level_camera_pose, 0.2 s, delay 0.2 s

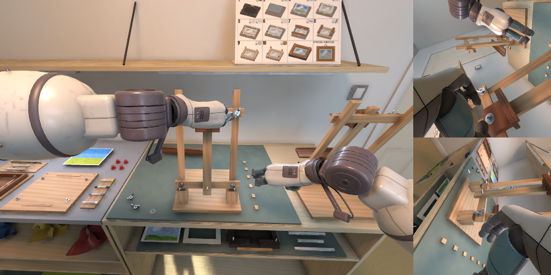R 238 436 428, 15 81 57, -96 -3 29, 78, tips 21 9 153, 34 107 155, 9 107 154. L 3 191 484, 1 26 97, -100 0 0, 20, tips 24 -30 134, 25 -86 135, 9 -54 93. Base. Head 0 30. Camera 1443, 0 50 87, 100 0 0
R560609357515581557404497529078t500500500i500500500m500500500 L501548371501526597400500500020t500500500i500500500m500500500 B500500500 E500500

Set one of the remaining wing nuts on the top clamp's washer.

L498549369502532595400503501017t501499500i500501500
